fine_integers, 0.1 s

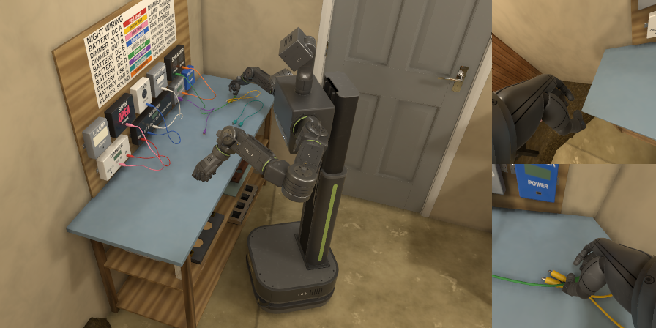R 199 -756 803, 35 15 -93, 34 -94 -2, 10, tips 15 24 91, 14 55 91, 5 36 62, -8 34 55, -18 33 50. L 471 239 1062, 5 -13 -99, -94 -35 0, 12, tips 14 -22 91, 14 -57 91, 5 -36 62, -8 -34 56, -18 -33 50. Base. Camera 583 1433 2120, -17 -75 -64, -98 19 3
19950,-75600,80327,-29572,-5139,-5736,972,1450,2355,9053,1444,5548,9137,550,3625,6223,-803,3401,5545,-1831,3264,5028,47149,23910,106236,25076,-17496,1727,1161,1449,-2232,9075,1436,-5680,9139,543,-3627,6239,-814,-3375,5582,-1812,-3265,5028,0,0,0

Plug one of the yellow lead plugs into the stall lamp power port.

19759,-75430,80283,-29571,-5139,-5735,1376,1450,2055,9053,1444,5848,9137,549,3629,6238,-803,3401,5553,-1815,3267,4956,47171,23923,106230,25076,-17495,1719,1165,1450,-2226,9076,1434,-5690,9144,462,-3616,6212,-818,-3449,5561,-1800,-3271,5028,6,11,2
